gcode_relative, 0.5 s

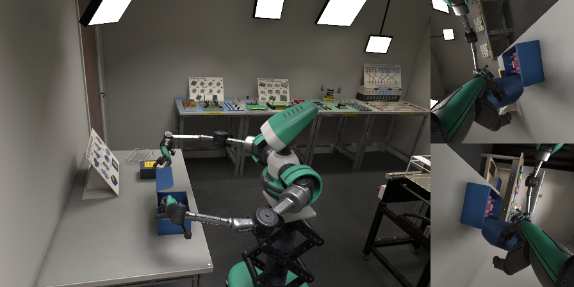R 674 -220 1035, 70 49 -52, -57 82 0, 34, tips 15 22 124, 24 71 126, 6 72 125, -10 40 66, -22 39 59. L 680 168 1036, 68 -50 -54, 59 81 -1, 32, tips 15 -23 124, 24 -70 125, 7 -70 126, -10 -40 66, -21 -39 59. Base. Camera 730 1271 1845, -22 -89 -40, -97 22 7

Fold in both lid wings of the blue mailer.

T1 G91 G1 X-1.2 Y11.3 Z-0.5 A-0.5 B0.2 C-3.5 S33.5
T2 G91 G1 X1.4 Y-11.1 Z0.8 A0.0 B0.0 C2.4 S31.5
